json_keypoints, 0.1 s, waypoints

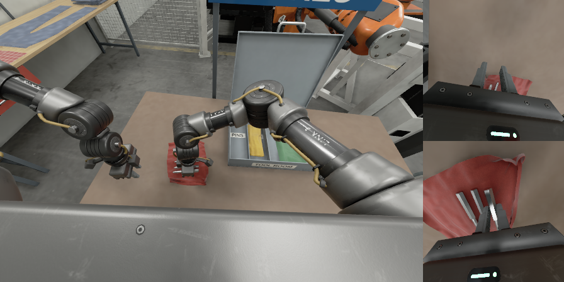R 352 116 854, -1 11 -99, -99 -11 0, 15. L 311 308 941, 0 -1 -100, 99 11 0, 29. Base. Head 2 58. Camera 119 3 1492, 53 2 -85, 4 -100 0
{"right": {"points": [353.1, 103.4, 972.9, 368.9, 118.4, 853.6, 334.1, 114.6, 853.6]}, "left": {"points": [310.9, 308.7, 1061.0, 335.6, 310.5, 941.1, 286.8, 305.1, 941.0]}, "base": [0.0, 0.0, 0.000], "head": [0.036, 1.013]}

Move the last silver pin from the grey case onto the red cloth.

{"right": {"points": [352.9, 103.6, 965.5, 361.3, 117.9, 846.3, 341.4, 115.7, 846.3]}, "left": {"points": [311.6, 307.8, 1060.6, 335.7, 309.7, 940.5, 287.0, 304.2, 940.7]}, "base": [0.1, 0.0, 0.001], "head": [0.038, 1.013]}
